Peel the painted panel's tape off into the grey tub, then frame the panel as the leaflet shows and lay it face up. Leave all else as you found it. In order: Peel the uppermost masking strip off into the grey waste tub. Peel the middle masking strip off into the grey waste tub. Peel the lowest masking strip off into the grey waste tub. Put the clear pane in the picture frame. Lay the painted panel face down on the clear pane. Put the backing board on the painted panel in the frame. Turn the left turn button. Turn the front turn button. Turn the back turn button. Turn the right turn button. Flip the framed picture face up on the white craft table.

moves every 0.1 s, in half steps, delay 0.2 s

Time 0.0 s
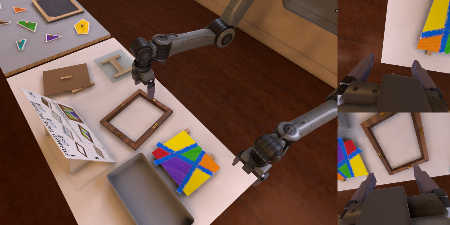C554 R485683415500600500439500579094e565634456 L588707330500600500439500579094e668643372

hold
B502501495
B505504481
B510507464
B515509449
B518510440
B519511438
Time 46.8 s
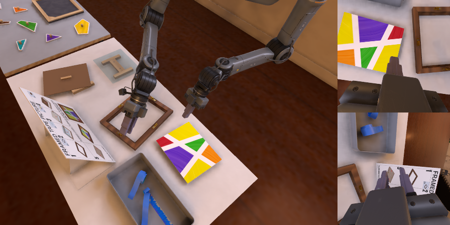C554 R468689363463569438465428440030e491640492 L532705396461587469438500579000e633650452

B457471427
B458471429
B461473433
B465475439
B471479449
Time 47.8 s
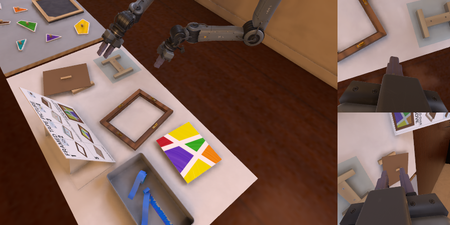C554 R425689482439569462441428463030e502640581 L496705482451587491481500598000e612650483

hold
hold
hold
hold
hold
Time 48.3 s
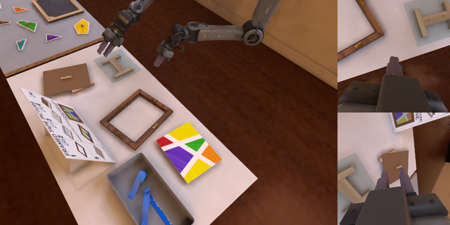C554 R424689483439569462441428464030e502640582 L496705483451587491482500598000e612650483

R514512516498498502500 L513500476500498498500
R532524536495498505497 L529500445500494498500
R551538555495496509500 L549502420501490496500
R560548566493496511500 L557502401502490496500
R563550573490496513500 L559500391502488496500
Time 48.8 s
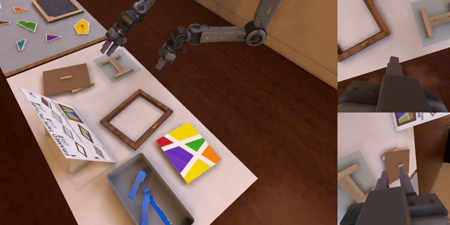C554 R429692488437567460443426465030e504640587 L500705475453587490479500598000e615650482

R565550575492494513500 L561500389501488494500
R565552575492494513500 L561500389501488494500
R565552575490496513496 L561500389502488496500
R565552575492496513500 L561500389502488496500
R565552575492496513500 L561500389501486494500
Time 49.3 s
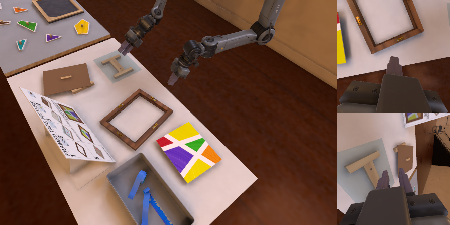C554 R447706508432556452454417469022e515640608 L517705445458590487468499595000e624650484

R561552572490496513500 L561500387501486494500
R556556566493496511500 L561500389501488494500
R533564541495496509500 L560500393501488494500
R507568511497498506497 L556500394501488496500
R489560491 L544498413501490496500
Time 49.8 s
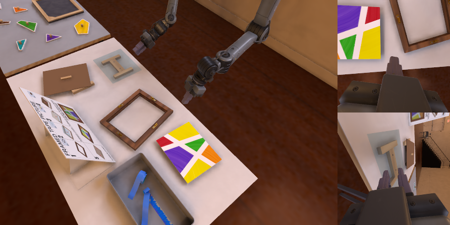C554 R463722528429544445465410473023e527639618 L534706414464592484457500590000e619650486

R485548488 L530498441500494498500
R490526497 L518500472500496498500
R498508502
hold
hold
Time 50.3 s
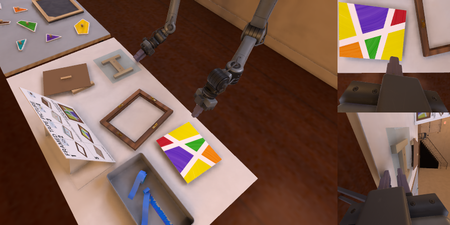C554 R461734527428542445467409474020e529644607 L543705397467593482451500587000e612650480

hold
hold
R500500500
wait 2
R489502493
R480506485498500500500
R476504481
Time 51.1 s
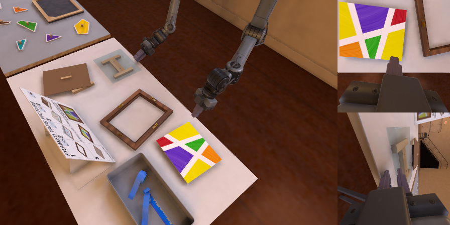C554 R461734527428542445467409474020e529644607 L543705398467593482451500587000e613650480

R478504481
R482502486
R484500486
R491500493
R496500498
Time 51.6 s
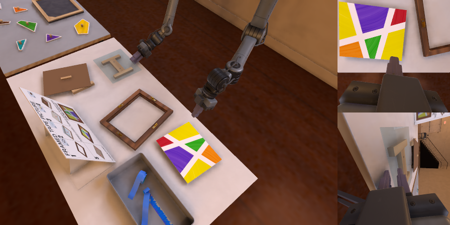C554 R456735522428542444467409475020e526645602 L543705398467593482451500587000e613650480

hold
R500500500500500500481
R500500500
hold
hold
hold
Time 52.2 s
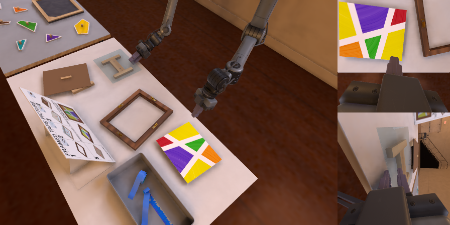C554 R454735521428542444467409475020e526645601 L543705398467593482451500587000e613650480

hold
hold
hold
R504482502
R505456505
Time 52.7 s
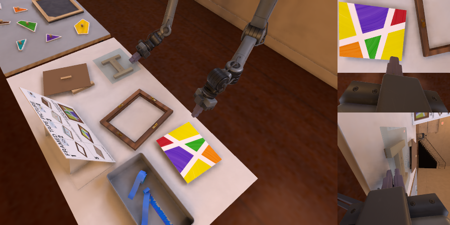C554 R454734521428540444469408476007e526646600 L543705398467593482451500587000e613650480

R507436507
R511424509
R511418507
R511420507
R504426502
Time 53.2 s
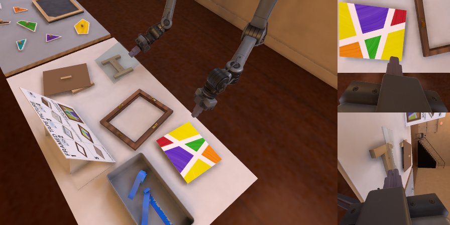C554 R455720522427540444468408476001e525641613 L543705398467593482451500587000e613650480

R502444500
R502470500
R500490500
hold
hold
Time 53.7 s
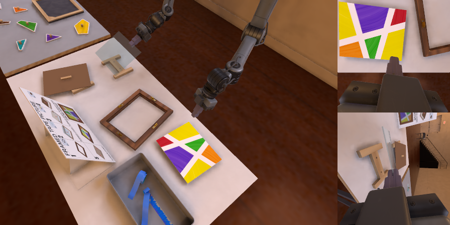C554 R457704523428543445466409474001e522634624 L543705398467593482451500587000e613650480

hold
B501500501
B508499510
B520497526
L495498495 B534495543
B544494556
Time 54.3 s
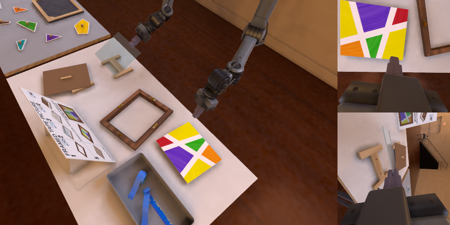C554 R456704520430543443467410474001e520634622 L545706396468593481450500586000e612650479

B548494562
B548495561
B543495554
B533496542
B519497525
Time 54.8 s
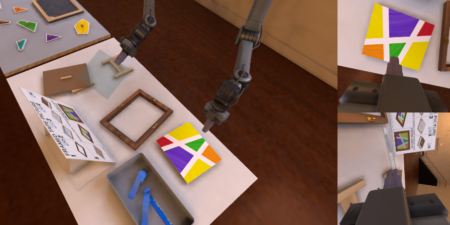C554 R441704477444542429473409467001e485634594 L554705376473593475432500573000e604650473

hold
hold
hold
hold
hold
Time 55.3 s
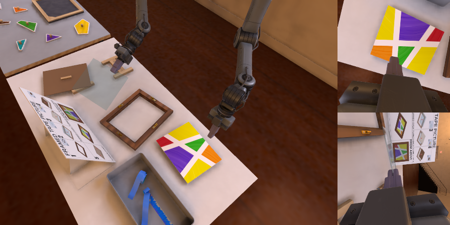C554 R439704465448543426475409465001e472634580 L559706371474593473428500569000e601650469

hold
hold
R508498487500484500500
R518498472500468502500
R524496459500452502500
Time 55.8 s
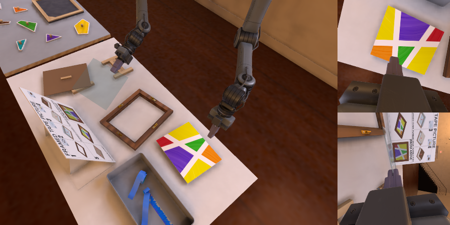C554 R440704465449543425476409465001e472634580 L559705371474593473428500569000e601650470

R533498450500440500500
R535498450500436500500
R536498452500436502500
R538500453500434502500
R538498453500434500500
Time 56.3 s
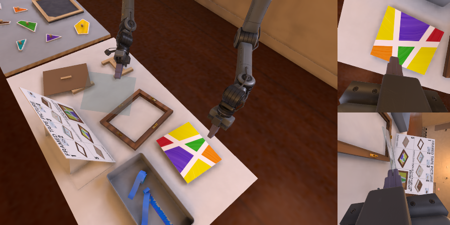C554 R447703454487542410494409458001e457627576 L558705371474593473428500569000e601650470

R536496456500434500500
R536498458500434500500
R536498458500436500500
R535500460498438500500
R526512467498448500500
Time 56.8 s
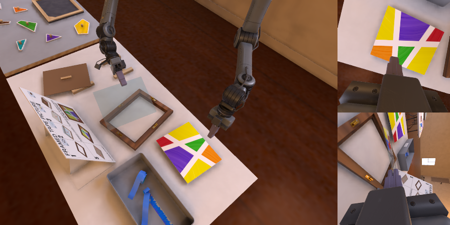C554 R458703441547543423522409464001e444623555 L558705371474593473428500569000e601650470

R517524476500464502500
R507534489500482502500
R502540496
R500528500
hold
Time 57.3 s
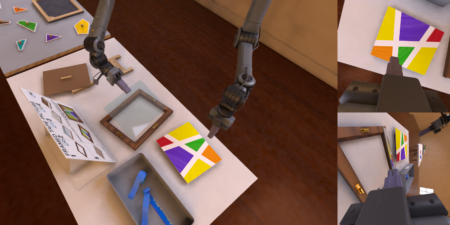C554 R463709435571542443533409474001e444620522 L558705370474593473428500569000e601650470

hold
R500500502500500500500
hold
hold
hold
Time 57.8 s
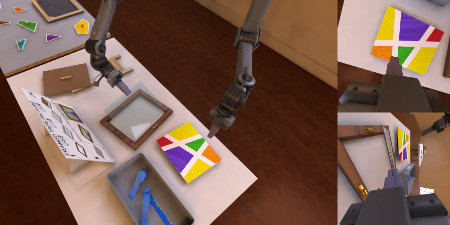C554 R463712435570543443533410473001e446622519 L558705371474593473428500569000e601650470

R500498500
hold
hold
R502508496498500498500
R503518494498498498500
R505522495500498498500
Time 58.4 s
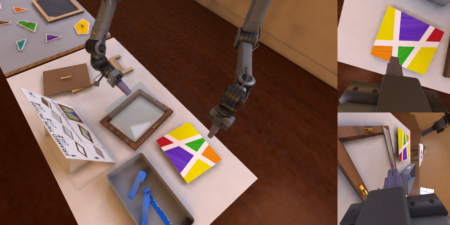C554 R463712435571542443533409473001e446622519 L558705371474593473428500569000e601650470

R502518496
R502514498
R504510497500500500529
hold
hold
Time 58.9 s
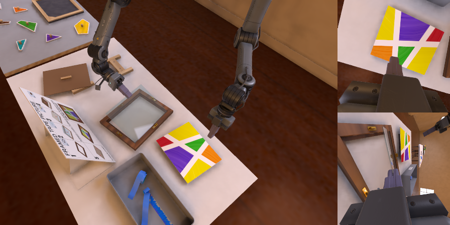C554 R464717434571542444532409474001e453624511 L558705371474593473428500569000e601650470

hold
hold
hold
R498504500500500502500
R498514502505500509500
R498524504510500513500
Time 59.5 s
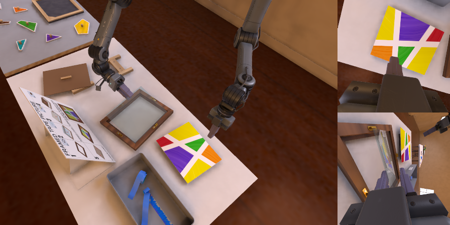C554 R465717433572542444532409474030e454624510 L559705371474593473428500569000e601650470

R493528505514500518500
R493530505516500520500
R491530505516500520500
R491530505516500518500
R493528505516500518500
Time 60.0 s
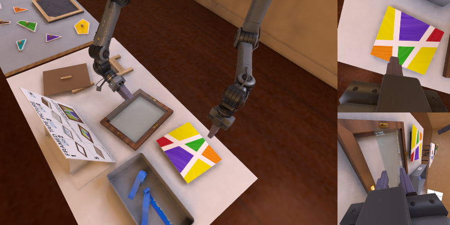C554 R464723434566554448543416467030e452623511 L559705371474593473428500569000e601650470

R493524505514500518500
R489514509509500511500
R484504512503500504500
R482500514
R484500512
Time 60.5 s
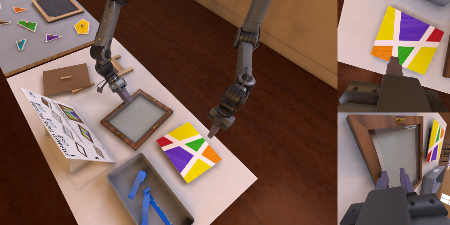C554 R461730436555571457556430456030e451622511 L559705371474593473428500569000e601650470

R493500507
hold
hold
hold
R493476505 L504504501490510499513
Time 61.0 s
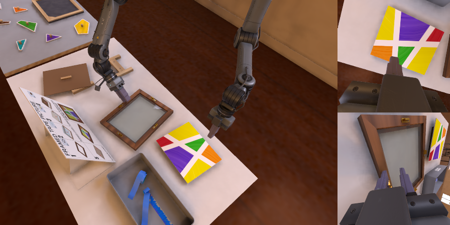C554 R458730438555572457556430456030e450622512 L559705371474593473428500569000e601650470

R484448512500504498500 L510510501480520495500
R471430522505520493500 L514514504474528495500
R469426524510538485500 L514514504469534494500
R467446520513554477500 L516516504465538493500
R469474518516568472500 L517516506463540491500
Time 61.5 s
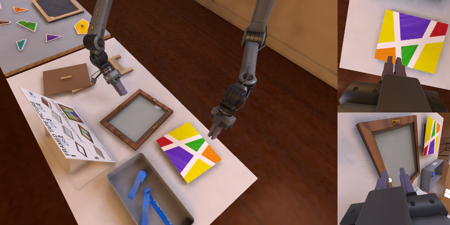C554 R455721441553571454552430451030e441618524 L560707371473590465438511577009e610650471

R472488516518574470500 L520516505461542491500
R471490518518574472500 L517518506459544493500
R467488518516574472500 L515518506461544493500
R467490520516574472500 L515516508461542493500e548482504
R467492520518574470500 L515516506459542493500
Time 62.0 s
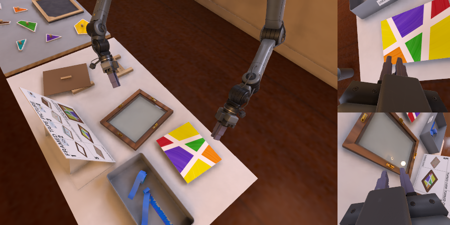C554 R445712447533569436487436425030e439619549 L565712372460574446477548584013e632646474

R469492522518574470500 L515516508459542493503
R469490524518574472500 L515514508461542491500
R469492524518574472500 L515516510461542491505
R468492526518574472500 L515516510461544493500
R470492526518574472500 L513518510463542493500
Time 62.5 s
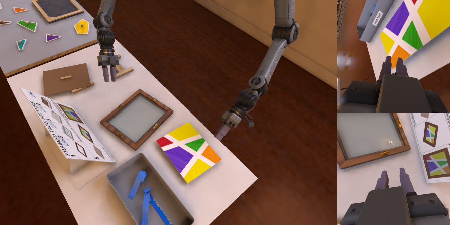C554 R436709453505575434424460448030e443620564 L569717375442557441513577562018e644641472

R472494527518574470500 L505528505469534494500
R472494527518574470500 L498540502474526495500
R470492526518572472500 L492542497482518498500
R474492527517568474500 L489544494490512499500
R481494522513554479500 L487542492496506498500
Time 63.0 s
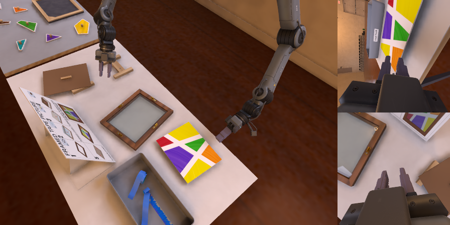C554 R428707461486587452401489509030e447623567 L571725376427543447533590528018e647638462

R486496514510538485500 L487538492498502498500
R493498509505520493500 L492522497
R498498502502506498500
hold
R502500498500500500500 L500502500
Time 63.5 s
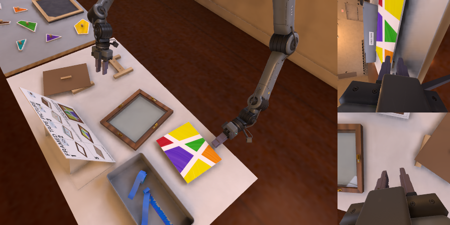C554 R424705465483593466410500545030e449626563 L568734375425542449535591523018e638641454

hold
hold
L491502495
L481504488
R498500500 L476504483
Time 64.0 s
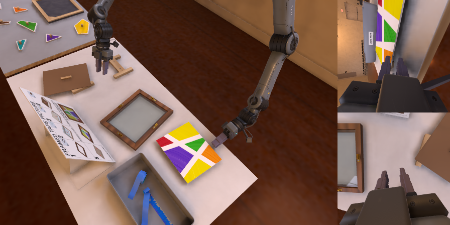C554 R424705465483593467411500545030e449626563 L568734375425542449535591524018e637642454

L478504485
L482502486
L483500488
L489500493
hold
